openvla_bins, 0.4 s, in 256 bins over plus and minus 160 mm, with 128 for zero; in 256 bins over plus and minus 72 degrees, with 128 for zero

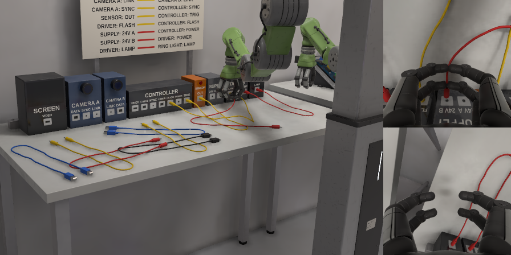R 489 -173 2155, -3 95 30, -48 25 -84, 40, tips 18 -28 131, 18 28 130, -18 28 131, -18 -28 131. L 163 -117 2076, -3 95 30, -82 15 -56, 0, tips 18 8 131, 18 -5 131, -18 -8 130, -18 8 130. Base. Camera 551, 2 -95 -30

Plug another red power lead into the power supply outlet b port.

128 128 128 128 128 128 83 128 128 128 128 128 128 128 128 128 128 128 128 126 128 130 128 128 128 0 128 131 131 128 123 132 128 122 132 128 133 132 128 128 128
